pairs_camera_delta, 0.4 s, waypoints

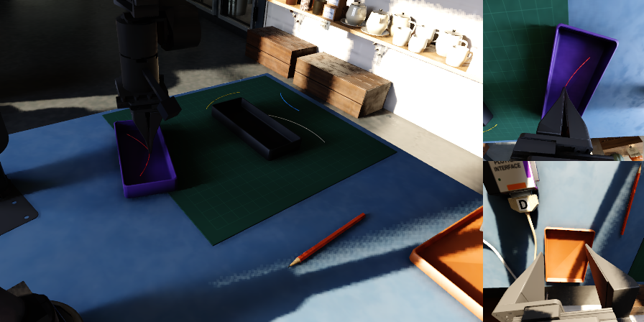R 298 84 388, -15 81 57, -75 -47 47, 75. L -153 -25 620, -9 80 59, -93 15 -34, 0. Camera 1139, 8 -80 -59

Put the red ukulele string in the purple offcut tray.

R: position x=+0 y=+0 z=+0 | L: position x=+1 y=+9 z=+8 rotation rx=-0.1 ry=+0.0 rz=+0.1
